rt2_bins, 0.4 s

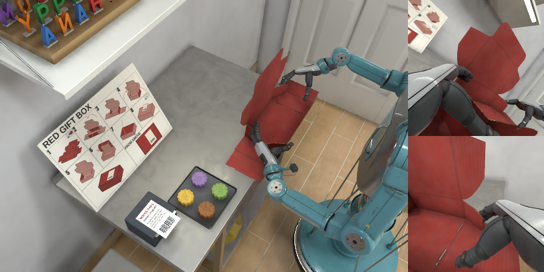R 477 -163 37, -1 67 -74, 100 1 -1, 90, tips 16 -5 124, 21 100 125, 4 100 125. L 439 95 68, 8 -99 -7, -98 -6 -20, 96, tips 15 22 117, 21 -116 118, 4 -117 119. Base. Camera 205 906 1116, 33 -50 -80, -83 -55 0

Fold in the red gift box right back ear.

0 109 159 123 128 128 128 16 128 128 128 128 128 128 128 128 128 128 128 128 128 128 128 0 128 128 128 128 128 128 128 129 128 128 128 128
